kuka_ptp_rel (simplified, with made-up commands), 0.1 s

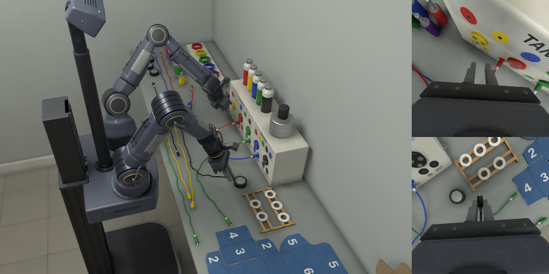R joints -1 24 7 125 -79 38 100, 442 -231 126, 38 -23 -90, -48 -88 2, 12. L joints 5 42 14 99 -77 42 87, 578 225 106, 42 21 -89, 46 -89 0, 21. Torso joints 585. Base. Camera 19 -1293 1301, 22 73 -65, 96 -29 0

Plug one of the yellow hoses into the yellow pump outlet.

R: PTP_REL {A1 0.32, A2 1.89, A3 0.70, A4 -3.43, A5 1.07, A6 -0.86, A7 -4.60}
R: GRIP(0.0)
L: PTP_REL {A1 0.16, A2 0.06, A3 -1.29, A4 -0.38, A5 0.20, A6 0.54, A7 3.16}
